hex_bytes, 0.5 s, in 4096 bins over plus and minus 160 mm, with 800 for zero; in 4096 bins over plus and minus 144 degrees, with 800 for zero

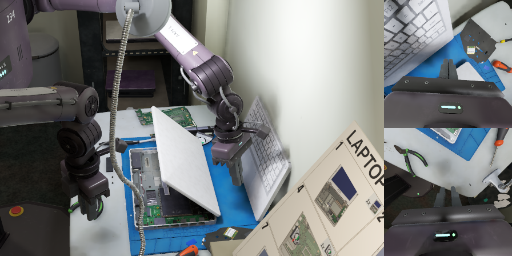R -195 797 770, 0 100 0, 68 0 -73, 14. L 143 819 911, 22 97 -14, -54 0 -84, 1. Base. Camera 916, 2 59 81, 100 -4 0

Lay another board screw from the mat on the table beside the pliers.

800800800800800800DF658B99134E7E1801873FA0800800800
